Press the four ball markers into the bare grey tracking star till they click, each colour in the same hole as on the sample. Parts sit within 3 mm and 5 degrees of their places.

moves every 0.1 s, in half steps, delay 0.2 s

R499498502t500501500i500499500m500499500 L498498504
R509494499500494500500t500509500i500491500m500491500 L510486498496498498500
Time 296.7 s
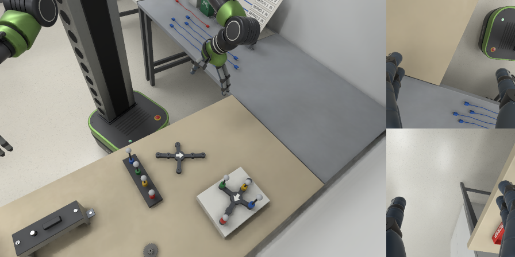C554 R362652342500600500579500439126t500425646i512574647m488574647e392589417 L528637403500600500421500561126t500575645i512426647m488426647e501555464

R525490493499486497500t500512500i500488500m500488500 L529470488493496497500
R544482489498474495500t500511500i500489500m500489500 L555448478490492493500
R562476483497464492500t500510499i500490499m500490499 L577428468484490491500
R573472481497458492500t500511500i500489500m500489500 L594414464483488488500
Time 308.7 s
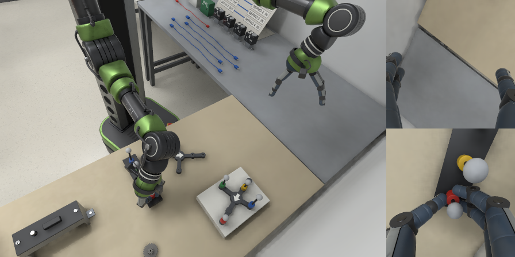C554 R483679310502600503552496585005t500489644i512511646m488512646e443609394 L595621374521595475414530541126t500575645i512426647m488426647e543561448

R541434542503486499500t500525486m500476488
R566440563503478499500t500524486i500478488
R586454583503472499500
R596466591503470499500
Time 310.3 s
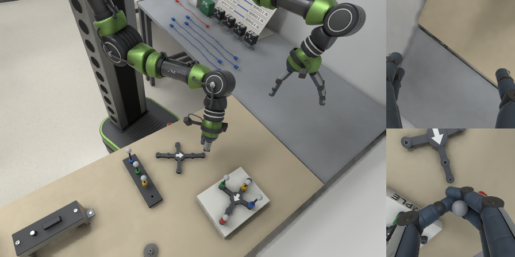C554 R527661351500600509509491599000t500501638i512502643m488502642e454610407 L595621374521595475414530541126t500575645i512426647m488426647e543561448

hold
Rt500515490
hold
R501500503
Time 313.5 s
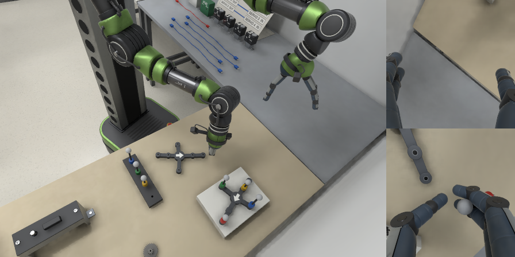C554 R534673358503594533508467594007t500487646i512511647m488511646e460606402 L588628372516594468411527536126t500575645i512426647m488426647e540569451

R499498502513500499500 L399578496469486530500
R497500501513500499500i500500499 L397572501469484530500
Ri500501499 L397564508471484533500
Rm500501501 L397556512471484533500
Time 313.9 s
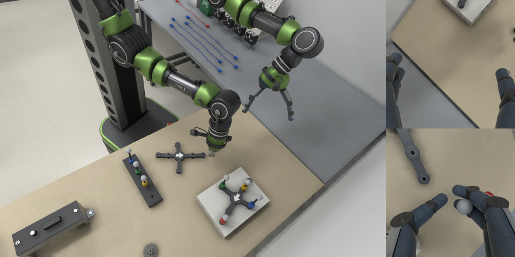C554 R534673358503592540508460591007t500487646i512511647m488511646e461604400 L573641370504589454405518525126t500575645i512426647m488426647e532585459

Ri500501500 L406544516474486530500
L419534515480488526500
Ri500501501 L445534507486492518500
L467542495
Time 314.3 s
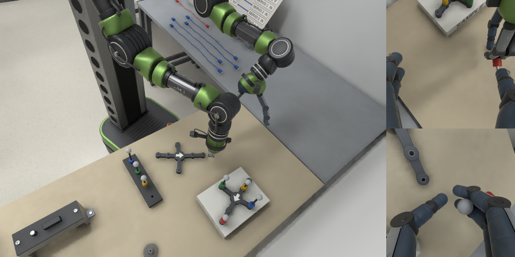C554 R534673358503591542508458590008t500487646i512512646m488512647e462604399 L557649372494581442401504516126t500575645i512426647m488426647e524598469

Rm500500499 L485546485496498505500
L493544482
R499498502 L497530488
hold
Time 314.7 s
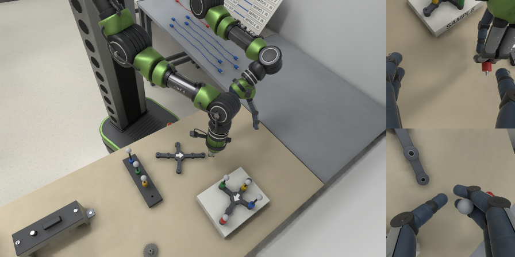C554 R534673358503591542508458590008t500487646i512512647m488512647e462604399 L553656370492579439401500513126t500575645i512426647m488426647e523599469

hold
hold
Ri500499500m500499500
hold
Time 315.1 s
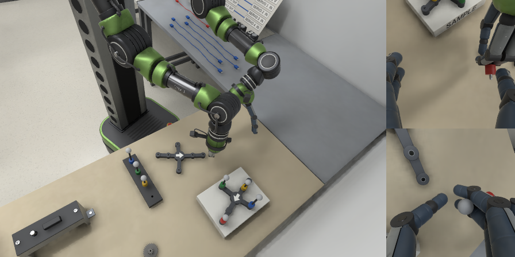C554 R534673358503591542508458590008t500487646i512512647m488512646e462604399 L553658369492579439401500513126t500575645i512426647m488426647e523598468

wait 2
L500498500
L501498498
Rm500501500
hold
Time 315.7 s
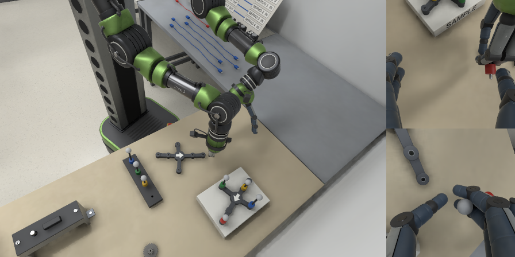C554 R534673358503591542508458590007t500487646i512512647m488511646e462604399 L553658369492579439401500513126t500575645i512426647m488426647e523598468

hold
hold
L498508499
Rm500500501 L500518496
